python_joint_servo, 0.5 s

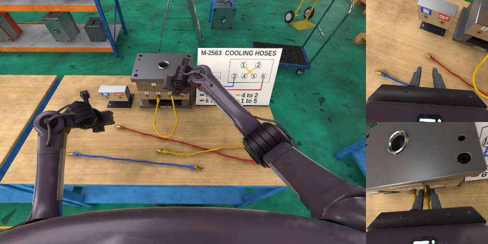R joints 50 0 -42 52 -37 -49 82, 693 52 991, 50 26 -82, 0 -96 -30, 17. L joints 3 18 13 104 -67 -73 74, 513 331 977, 45 11 -89, 25 -97 1, 28. Torso joints 870. Base. Head 0 56. Camera 122 2 1569, 56 0 -83, 0 -100 0
right.servo_j([0.869, -0.003, -0.736, 0.903, -0.642, -0.855, 1.434])
right.gripper.move(0.017)
left.servo_j([0.057, 0.319, 0.226, 1.823, -1.168, -1.281, 1.294])
left.gripper.move(0.028)
torso.move(0.870)
base.move(0.000, 0.000, 0.000)
head.move(0.002, 0.979)

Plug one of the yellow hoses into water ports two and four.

right.servo_j([0.876, -0.009, -0.732, 0.890, -0.635, -0.850, 1.426])
right.gripper.move(0.000)
left.servo_j([0.056, 0.318, 0.227, 1.825, -1.170, -1.281, 1.295])
base.move(0.001, 0.000, 0.000)
